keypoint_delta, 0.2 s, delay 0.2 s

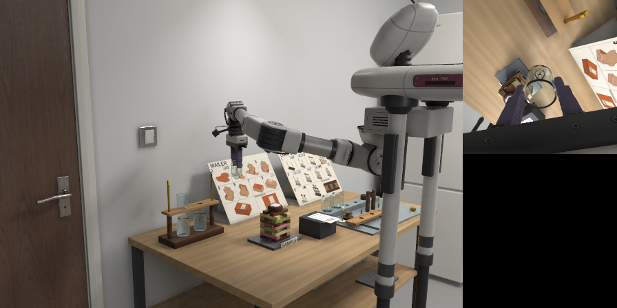R 19 334 1715, 1 100 1, -38 0 93, 44. Base. Camera 1419, 0 17 99, 100 1 0

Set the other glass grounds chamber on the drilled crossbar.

R408532470496501509503501491 B500500500
